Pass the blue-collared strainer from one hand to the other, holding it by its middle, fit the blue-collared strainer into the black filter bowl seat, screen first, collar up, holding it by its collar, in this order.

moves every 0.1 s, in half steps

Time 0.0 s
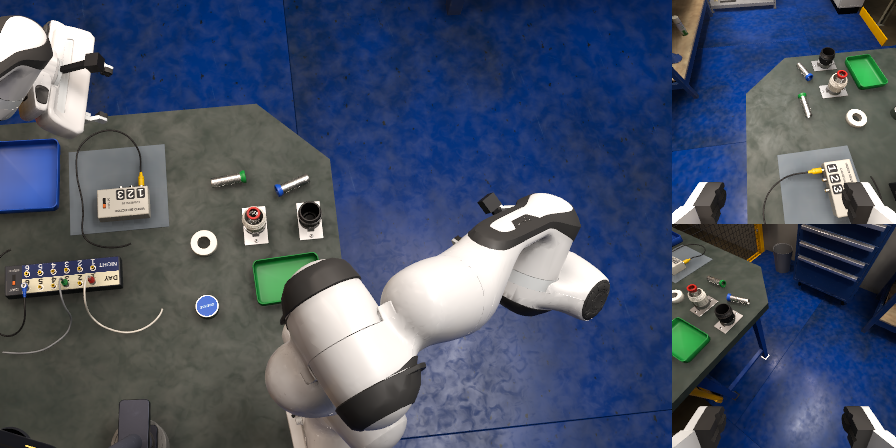C571 R572895383451561562577498563080e511792308 L408896443577564498497500400080e344803344

R500500500500500500460 L500500500500500500468
R492504506499496499500 L504500498503502500500
R479512513498490496500 L510500498507508498500
R461522524497480492500 L518500495513514495500
R443528534494472489500 L524498492518518493500
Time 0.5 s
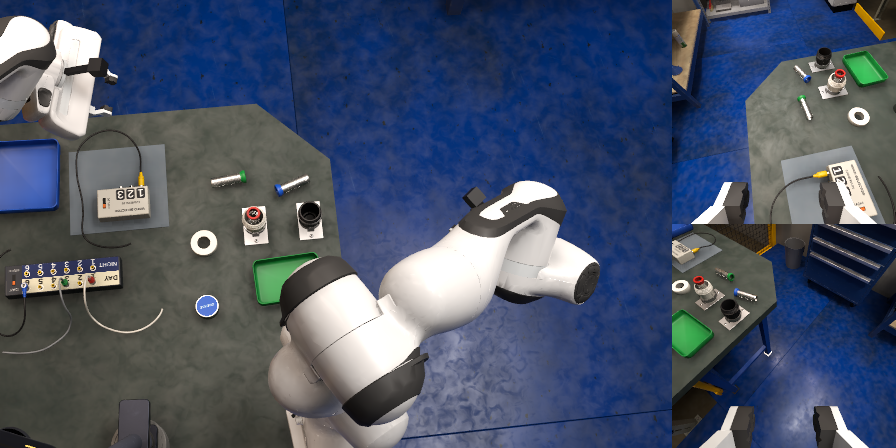C571 R565899387447564555569496572040e511792309 L411896442578562496490507401048e345804345

R433530541493468487500 L530498492522522491500
R432528545494466486500 L531498491522522491500
R432526545495464487500 L531498491521522490500
R433524544496464490500 L531498491522522491500
R432524543494466492500 L530500492522520491500
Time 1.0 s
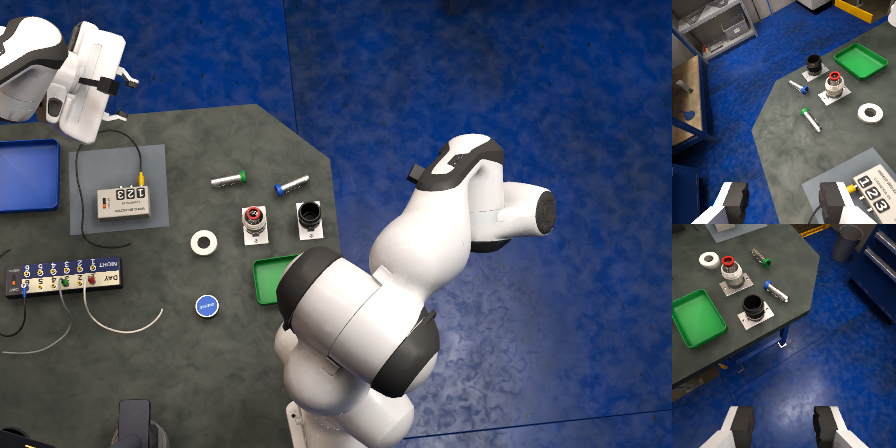C571 R546906399440573532541494591040e513792315 L420895440582556492470531410048e346805347

R432524545496466493500 L531498491522520488500
R432524545497464494500 L530498492524520490500
R433524544496464496500 L530498492524520490500
R433524544497464497500 L531498491522520488500
R432526543499464499500 L530500492522520488500
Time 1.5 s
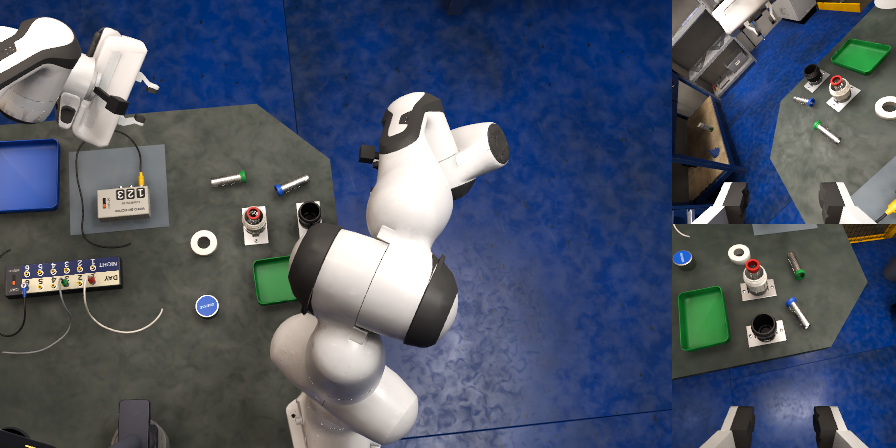C571 R527913412436577506506497600040e519794327 L428895437586550487458554427048e347807349

R432528543497464500500 L530498492524518490500
R433530541496464502500 L528498491524518490500
R434534540497464503500 L531498491524518487500
R436540538497464503500 L530498492524516487500
R440546534497464506500 L530498492525516488500
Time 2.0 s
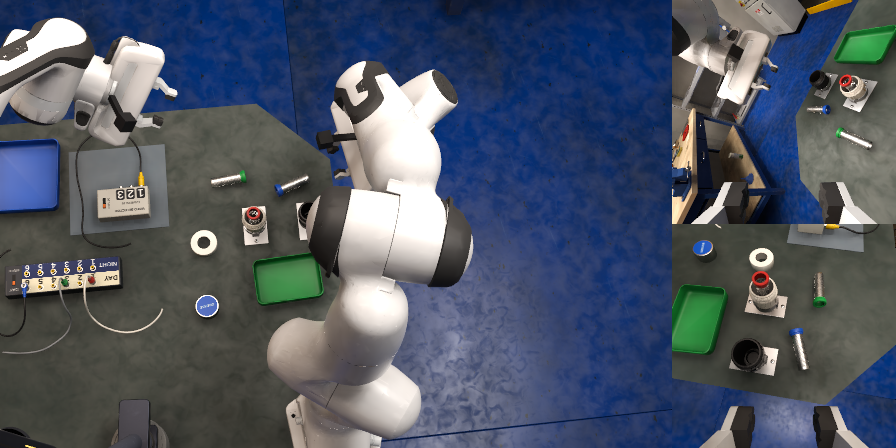C571 R508923423437575480470500595040e525800345 L436894435589543483455574450048e349809351

R443552531496464507500 L530500492525516488500
R451560522496468507500e527552573 L530500492524516487500
R458568512499472507500 L530498492524516487500
R472560506500480506500 L524498492521512490500
R482544502500490503500 L517500494513508493500
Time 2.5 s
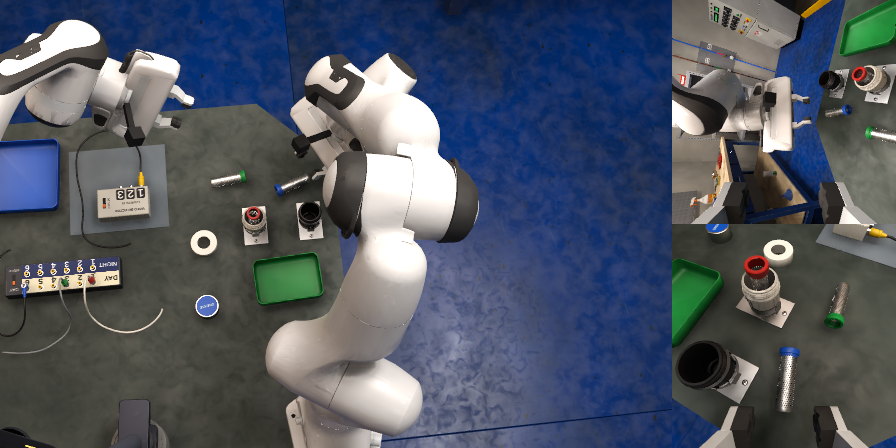C571 R497938427441571462446500584040e531814364 L444894433590538480458587474048e351811354

R493524502 L508498497507504496500
L503500500
hold
hold
R500502500
R497512497
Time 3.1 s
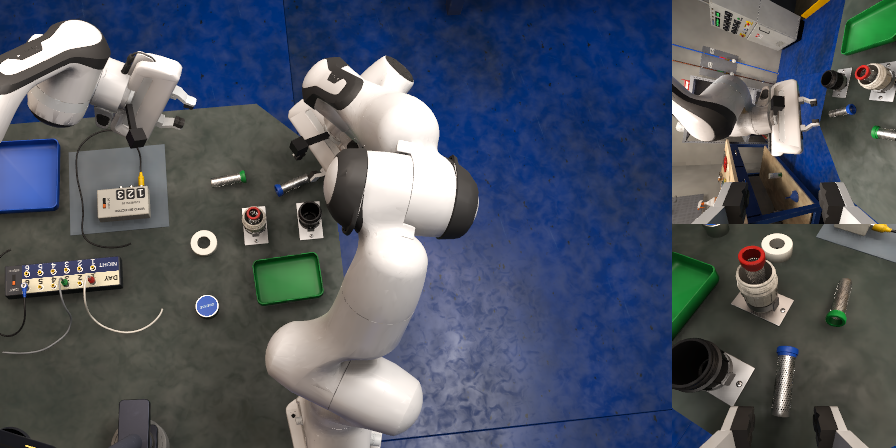C571 R496941427441571462445500584040e531816366 L445894433591537479459588477048e351812354

R491524492499502501500
R484540488499504501500
R481550488500504500500
R483546489
R487536493501502499500
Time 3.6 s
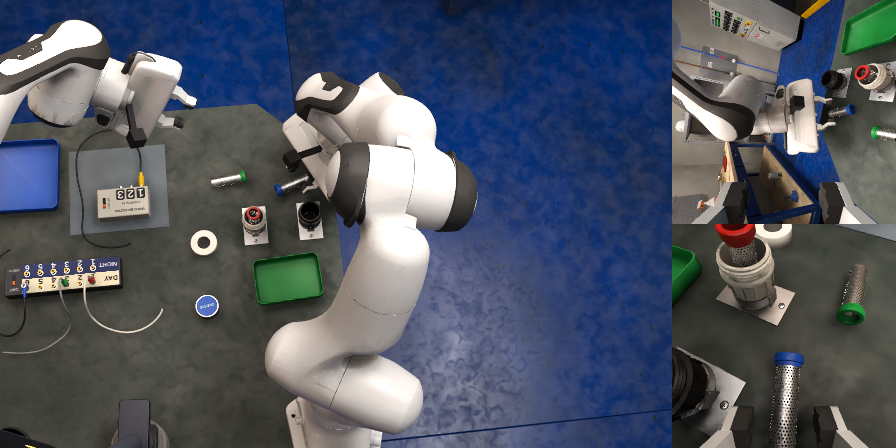C571 R492952424440570462447500585040e532821371 L445894433591537479459588477048e351812354

R491522495
R496510496
hold
hold
R500500500500500500460
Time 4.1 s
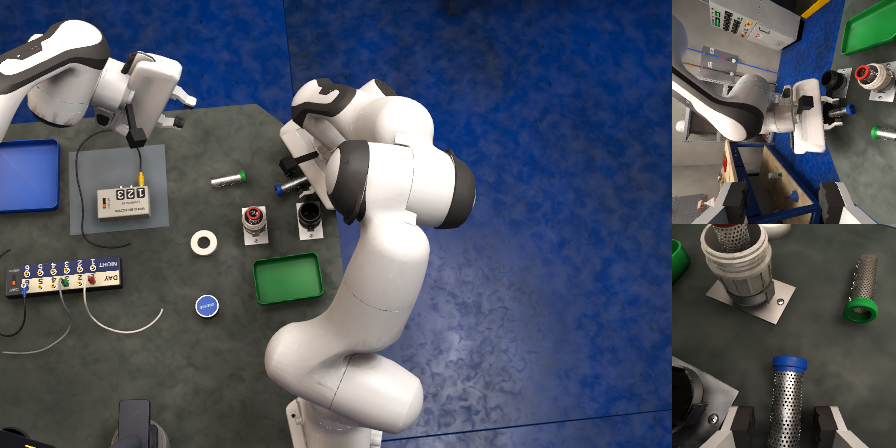C571 R491955424440571463448500585040e531822372 L445894433591537479459588477048e351812354

hold
hold
hold
hold
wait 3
R504488504 L508502497
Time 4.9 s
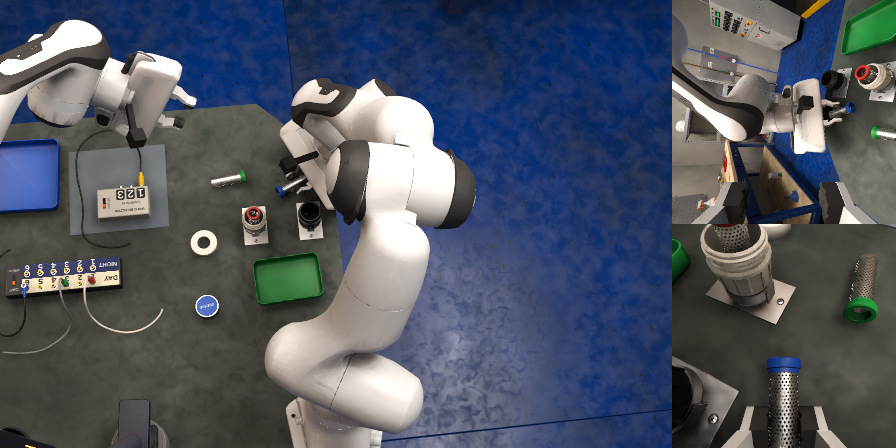C571 R491955424440571463448500585019e531823372 L445894433591537479459588477048e351812354

R510472507 L518506495
R513450510 L530512492
R513436510499498504500 L535516492
R507426510499496516500 L541516489
R500424508501494525500 L542516491
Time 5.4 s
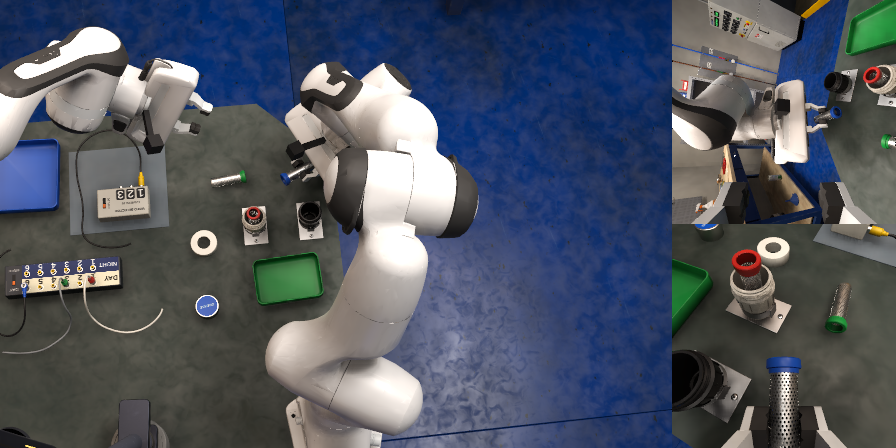C571 R494941426437568463447497585019e531816366 L453897431591537479459588477048e354814356

R492422509501494531500 L542516491
R486422509499494535500 L539516491
R476426508501494540500 L541516489
R469428509501496540500 L541516489
R465436508501496537500 L537518491500500500500
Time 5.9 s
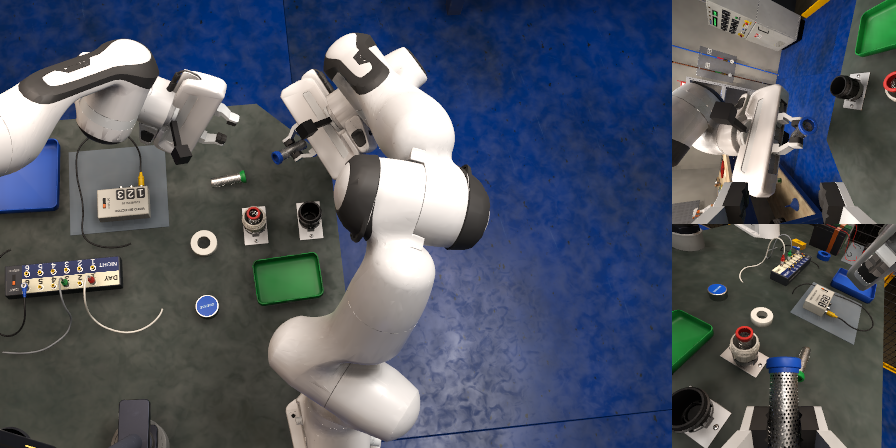C571 R489920428421546460446478581019e534813362 L465902428591537479459588477048e359819359

R468446508502496532500e518508501 L534514491
R476466505502498521500 L521510495
R489484503500500511500 L510502498
R496494502
hold
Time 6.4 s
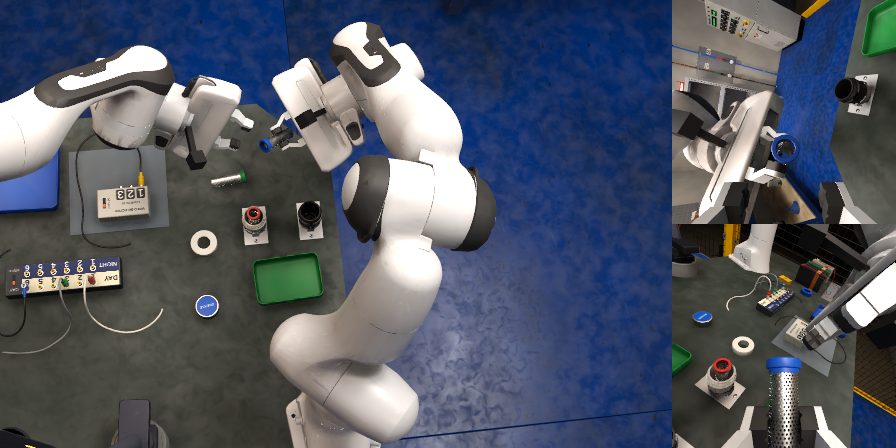C571 R484912429415532459449468580019e537814362 L470904427591537479459588477048e362821360

hold
L500500500
L503500500
L511504497503496500500
L522510491504494498500
L538516486503492500500
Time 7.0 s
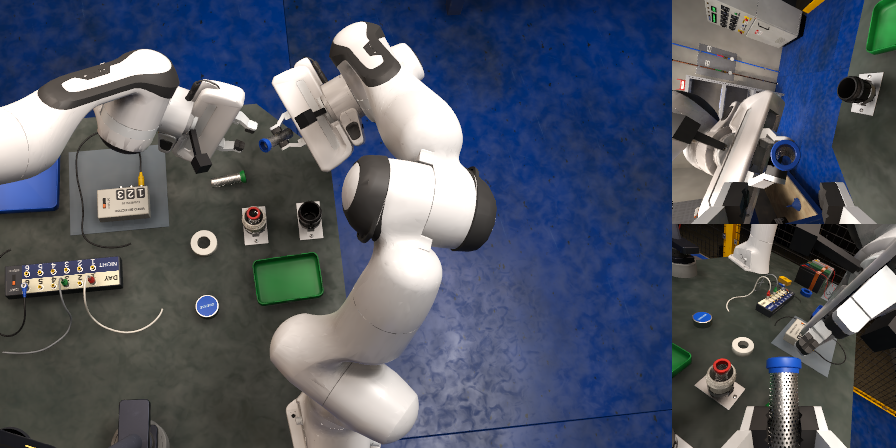C571 R484912429415532459449468580019e537814362 L472904426591537481459589478048e363822360

L544518489504492501500
L538514489
L523510497
L511504500
R500500500 L504502498
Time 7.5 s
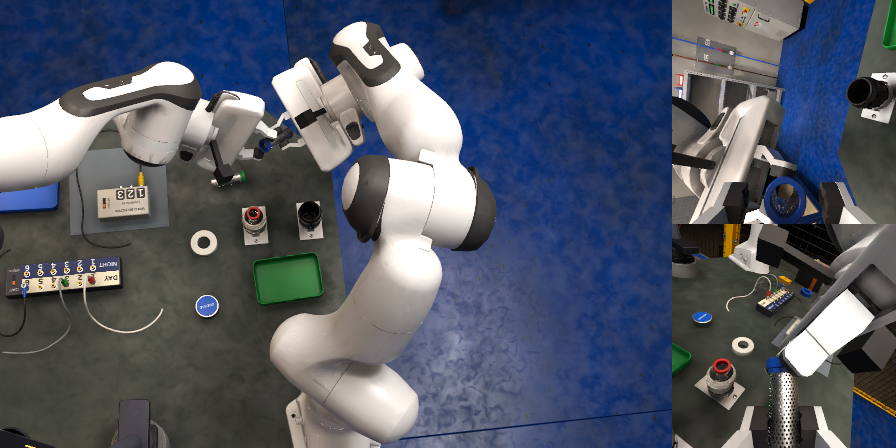C571 R484912429415532459449468580019e537814362 L480908424592537485460589478048e368825361

hold
L500500500500500500460
L500498500500500500460
L500500500500500500460
L500500500500500500460
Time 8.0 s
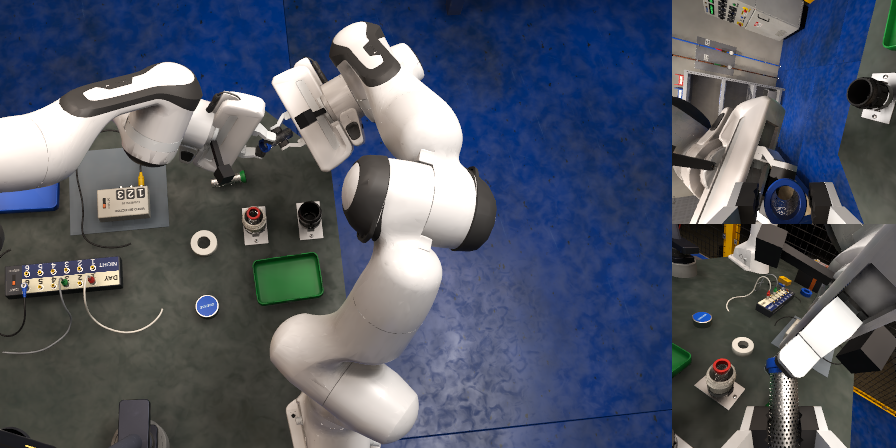C571 R483912429415532459449468580019e537814362 L481908424592537485460589478027e368825361

hold
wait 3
R500500500500500500531
hold
hold
hold
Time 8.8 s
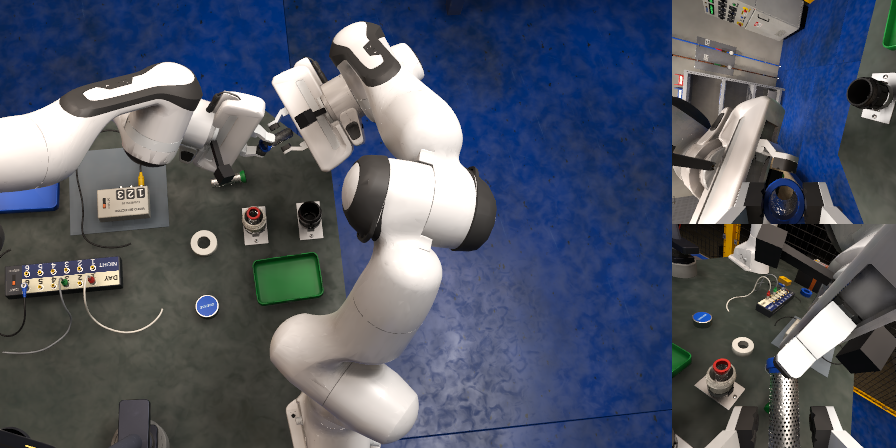C571 R484912429415532459449468580042e537814362 L481908424592537485460589478025e368825361

hold
hold
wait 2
R511496505
R529490513
R550482523 L503502497496498502500
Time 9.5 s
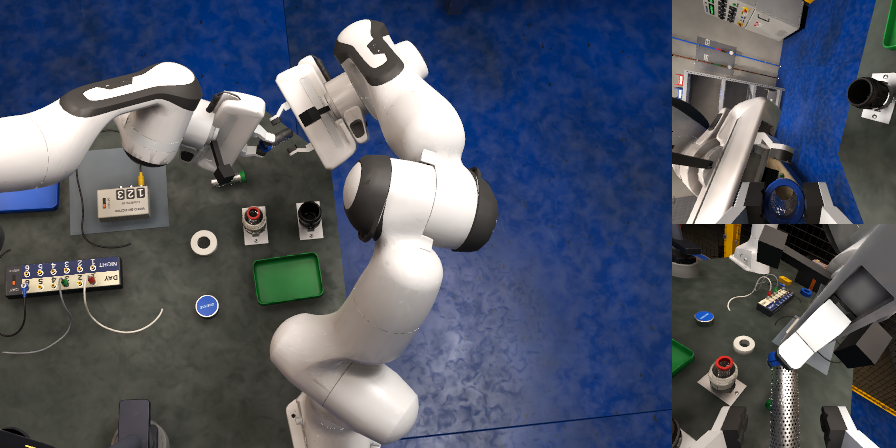C571 R486911431415532459449469580050e538815362 L481908424592537485460589478025e368825361

R569474532 L508506491487494507500
R582470539 L515510487479490510500
R586468543 L519512483473488513500
R574472535 L522514480471488516500
R554480524 L525512480472486518500
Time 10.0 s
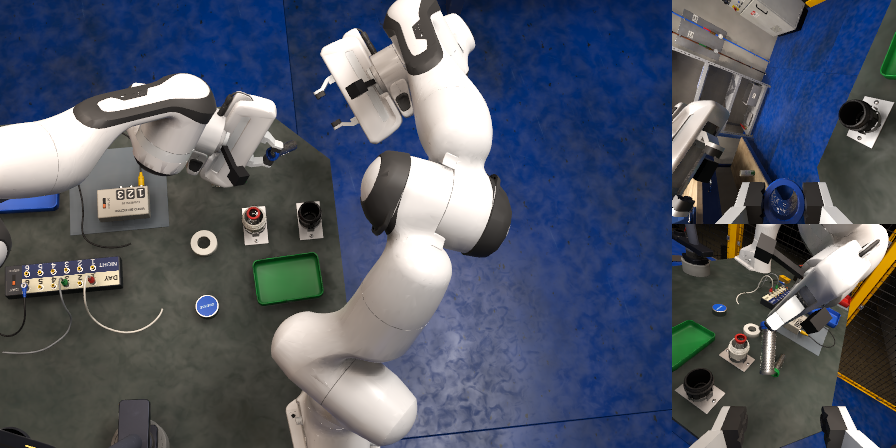C571 R508903441415533459449469580050e544819364 L485911420588544485454577456025e371826359

R527488515 L524512481473484516500
R510496507 L522512480473484516500
L521514478473484516500
L524512478473484516500
L524512478473482516500
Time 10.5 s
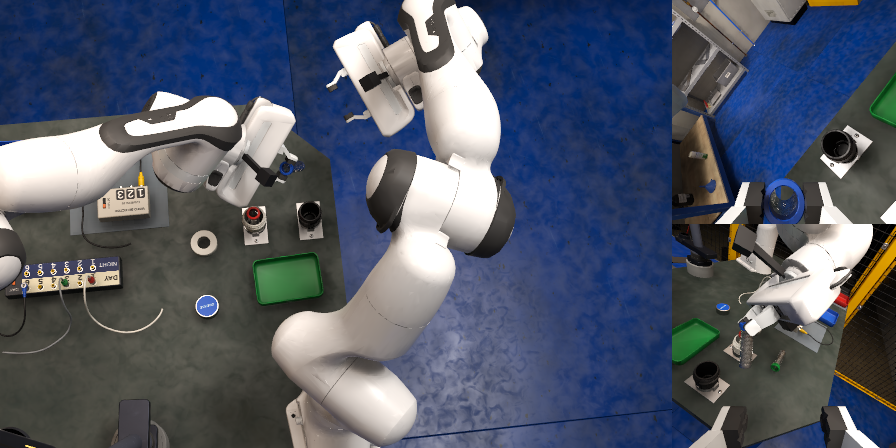C571 R511901443415532459449469580050e545821365 L491915415583554485452553430025e377827356

R500500500 L522512480473482516500
L522512480473482516500
L522514480473480516500
L522514480476480516500
L521516481476480516500
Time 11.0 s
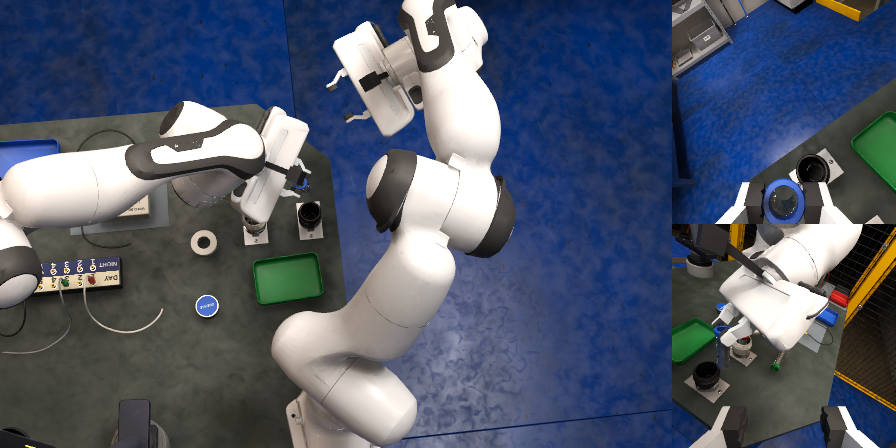C571 R511901443415532459449468580050e545821365 L497918409577562484460528413025e383830352

L518520484476478516500
L517524485478478517500
L514524488481482515500
L508524491486486509500
L503516497492490506500
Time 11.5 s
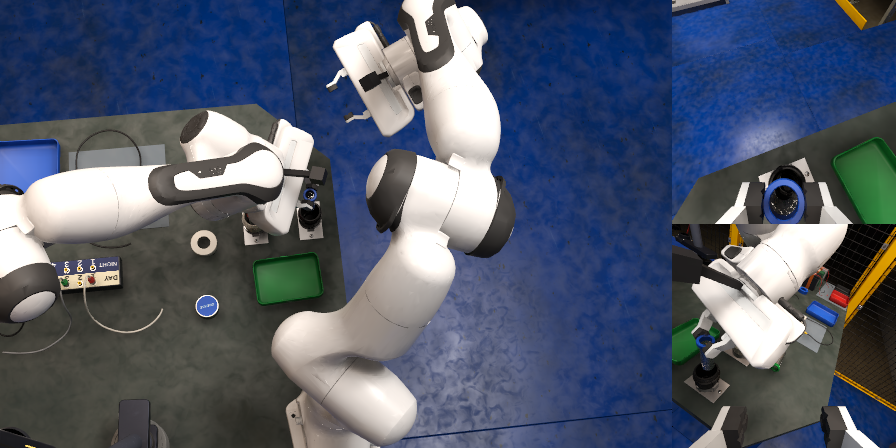C571 R511901443415532459449468580050e545821365 L501924405570570484475503403025e389834349

L501506499
L501502499
hold
hold
hold
L500512500
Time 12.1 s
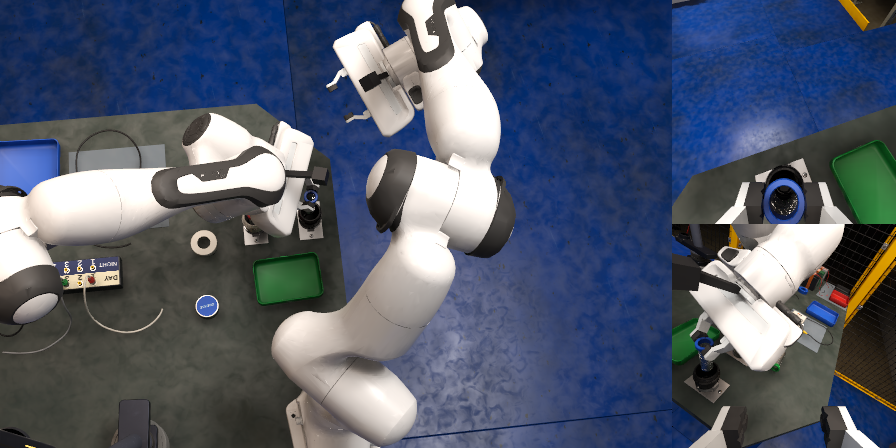C571 R511901443415532459449468580050e545821365 L502925405569570484478500402025e389834348

L499524499
L499540499
L500544500
L500542500
L499528501
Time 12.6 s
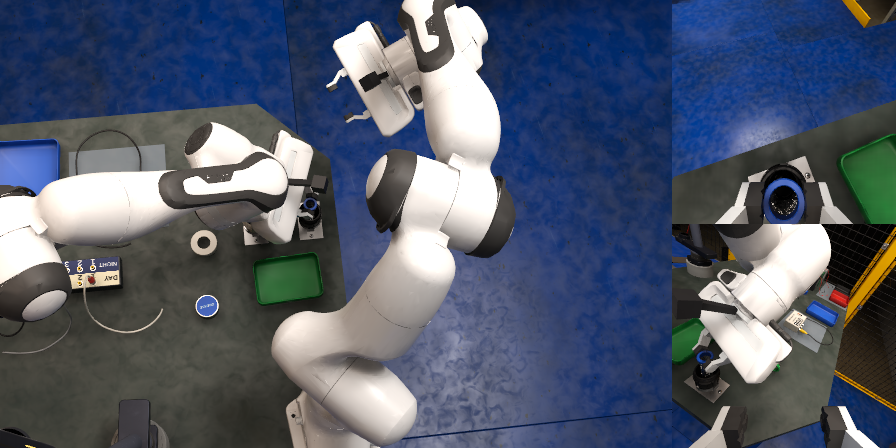C571 R511901443415532459449468580050e545821365 L501935405569571484478500402025e391840351

L499514501
hold
hold
L500500500
L500502500
L500506500
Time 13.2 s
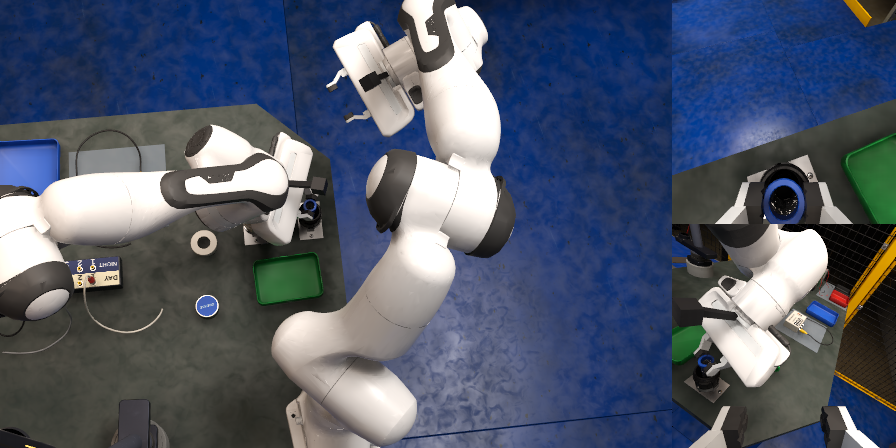C571 R511901443415532459449468580050e545821365 L501937405569570484478500402025e391841351

L500510500e507506496
L500510500
L501512499
L500516500
L497500500
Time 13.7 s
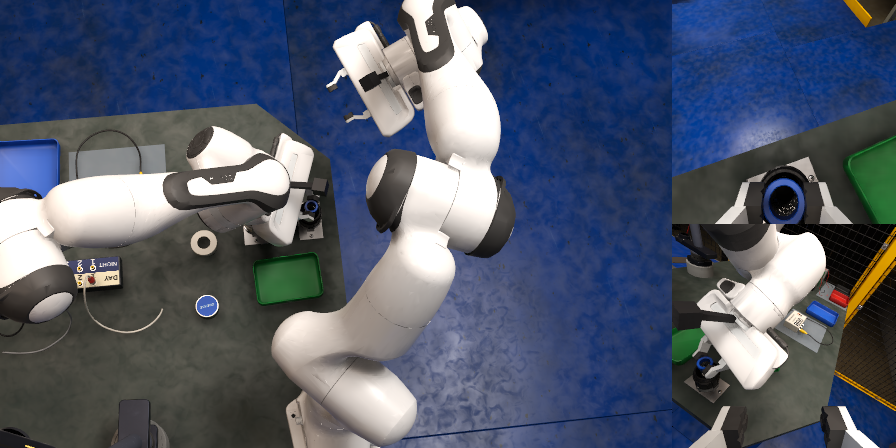C571 R511901443415532459449468580050e545821365 L502938405569570484478500402025e393842351

hold
hold
L501500499
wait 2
L500498500500500497500
L501496499500500494500
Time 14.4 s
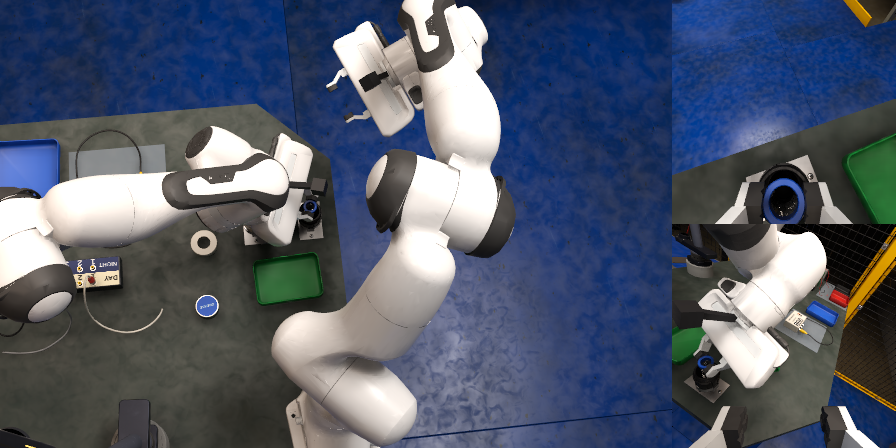C571 R511901443415532459449468580050e545821365 L501938405570570484478500402025e392841351

L500494500500500492500
L501494499500500492500
hold
hold
hold
hold
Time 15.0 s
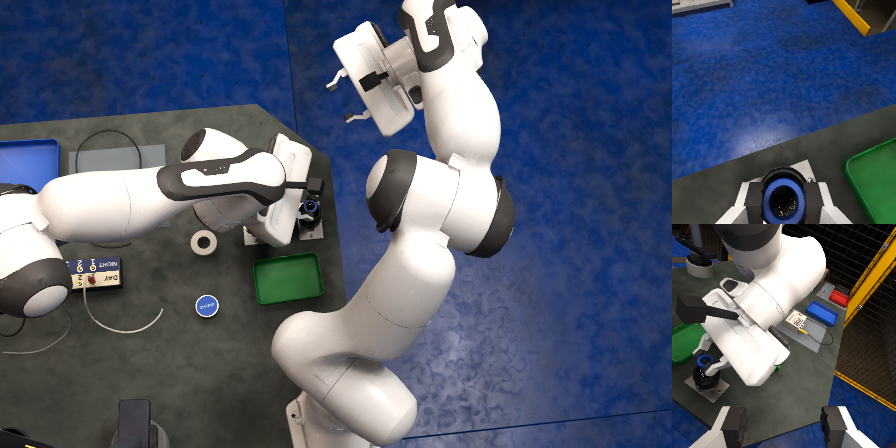C571 R511901443415532459449468580050e545821365 L502937405573566484478501402025e391841352

L500504500
L500508500
L500510500
L500508500
L500510500
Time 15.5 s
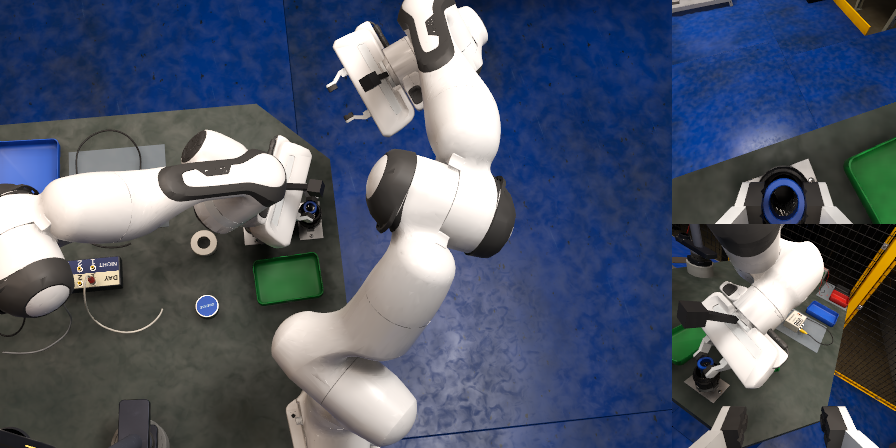C571 R511901443415532459449468580050e545821365 L502939405573566484478501402025e391842353

L500512500
L500512500
L500512500
L500500500
hold
L500500500
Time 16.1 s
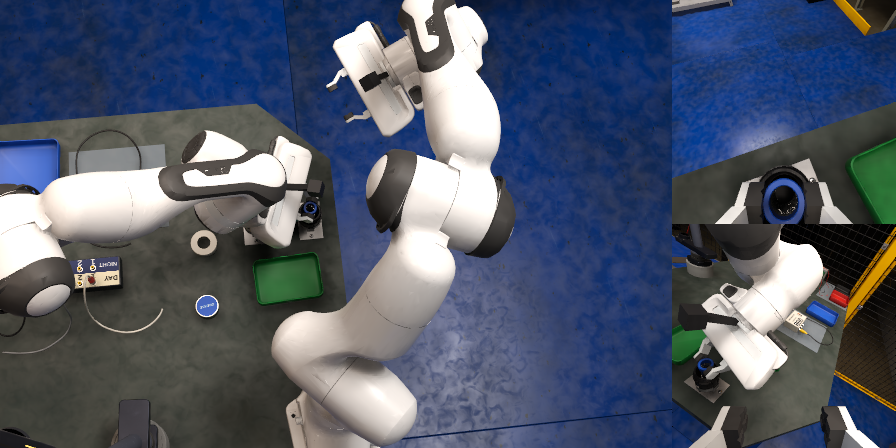C571 R511901443415532459449468580050e545821365 L502940405573566484478501402025e391843353

hold
hold
hold
L500500500500500500529
hold
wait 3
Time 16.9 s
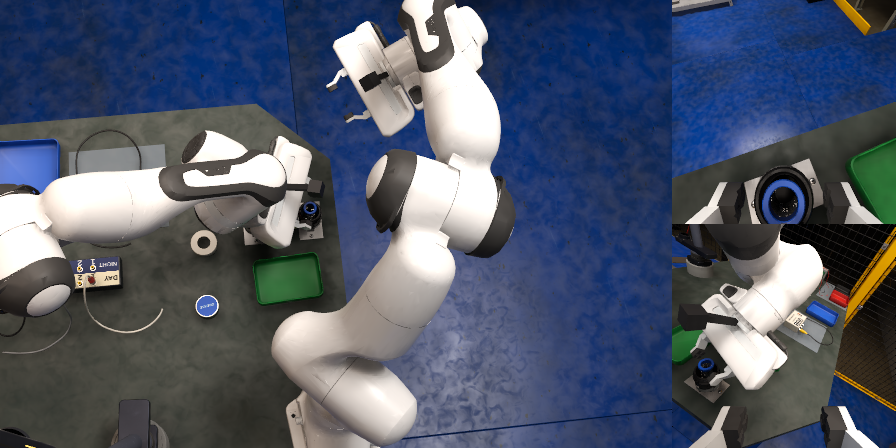C571 R511901443415532459449468580050e545821365 L502940405573566484478501402054e391843353

hold
hold
hold
L493492502
L482474505
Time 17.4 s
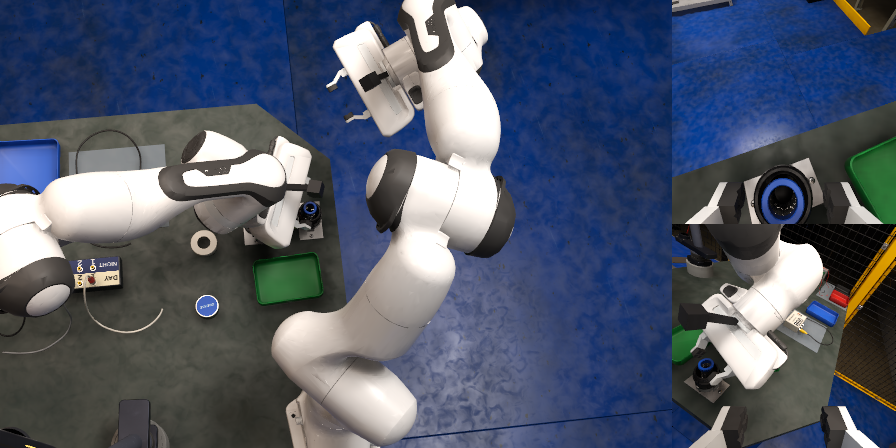C571 R511901443415532459449468580050e545821365 L501940405573566484478501402054e391842353

L469454509
L456438511
L451432511
L455438510
L466454506
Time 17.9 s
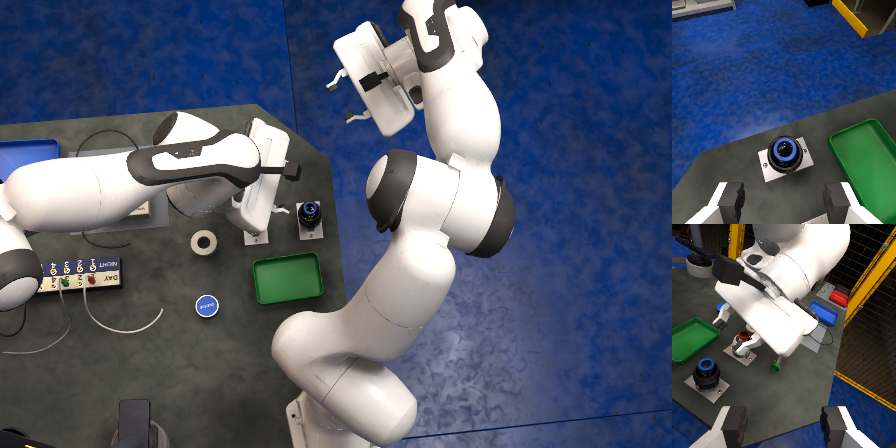C571 R511901443415532459449468580050e545821365 L491926407574566485479502402054e382827351

L483476503
hold
hold
hold
L499500501
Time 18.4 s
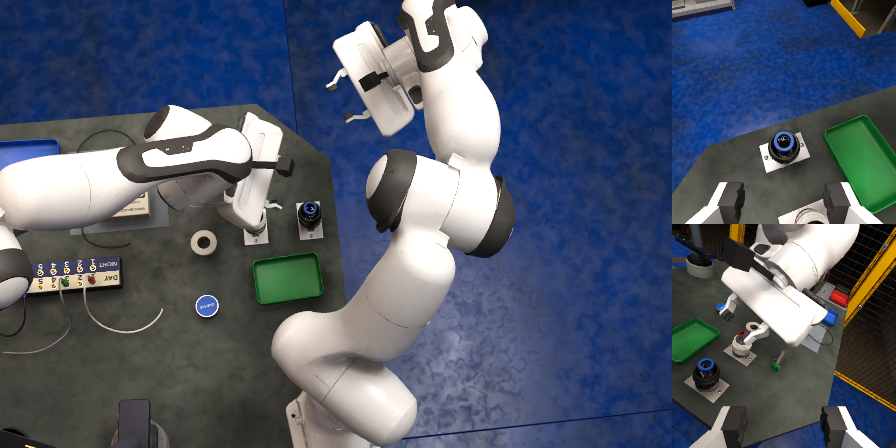C571 R511901443415532459449468580050e545821365 L488921408573566484478501402054e380825350

hold
L500500500
hold
hold
hold
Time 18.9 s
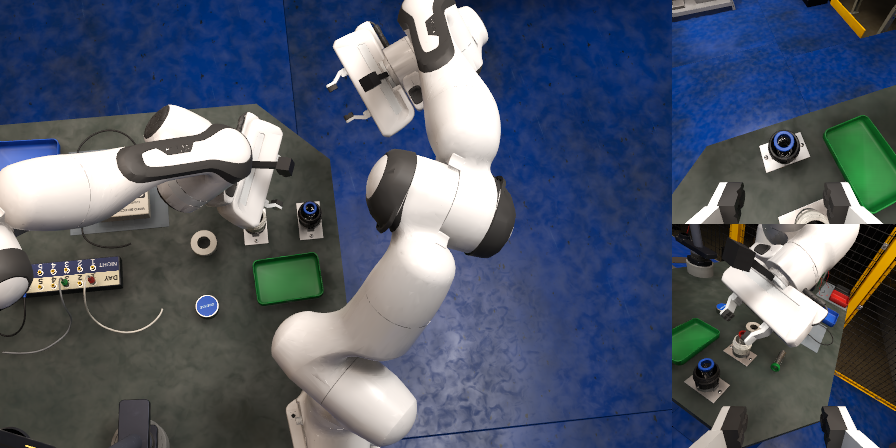C571 R511901443415532459449468580050e545821365 L488921408573566484478501402054e380825350

hold
hold
hold
hold
hold
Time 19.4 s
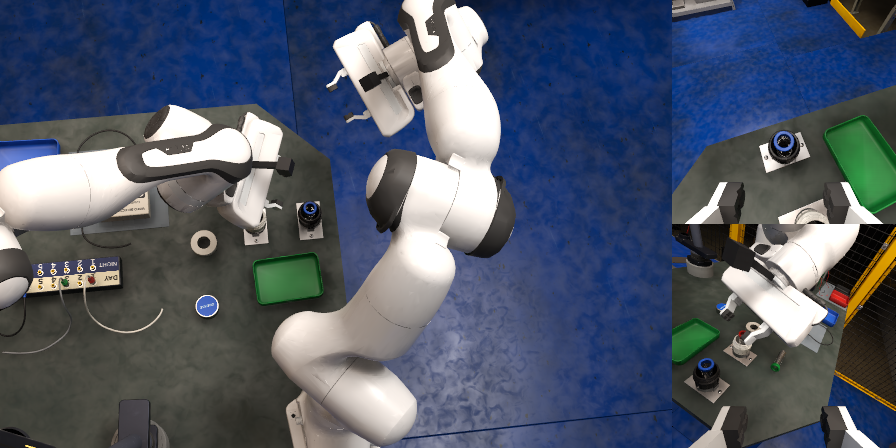C571 R511901443415532459449468580050e545821365 L488921408573566484478501402054e380825350

done
